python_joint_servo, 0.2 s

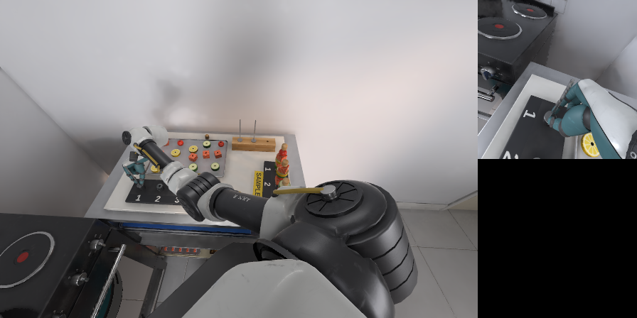R joints 47 -9 51 28 -77 -29, 610 -23 76, -23 25 -94, 77 64 -2, 0, tips 16 36 125, 17 58 125, 6 44 68, -10 41 60, -21 41 54. Torso joints 451. Base. Head -43 50. Camera 50 -54 689, 47 -43 -77, -68 -73 0
arm.servo_j([0.815, -0.155, 0.891, 0.492, -1.342, -0.499])
arm.gripper.move(0.000)
arm.move_thumb(0.016, 0.036, 0.125)
arm.move_index(0.017, 0.058, 0.125)
arm.move_middle(0.006, 0.044, 0.068)
arm.move_ring(-0.010, 0.041, 0.060)
arm.move_little(-0.021, 0.041, 0.054)
torso.move(0.451)
base.move(0.000, 0.000, 0.000)
head.move(-0.745, 0.880)

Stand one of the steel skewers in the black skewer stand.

arm.servo_j([0.809, -0.109, 0.977, 0.513, -1.404, -0.450])
arm.gripper.move(0.008)
arm.move_thumb(0.016, 0.030, 0.125)
arm.move_index(0.016, 0.064, 0.126)
arm.move_middle(0.006, 0.043, 0.072)
arm.move_ring(-0.010, 0.040, 0.064)
arm.move_little(-0.021, 0.041, 0.057)
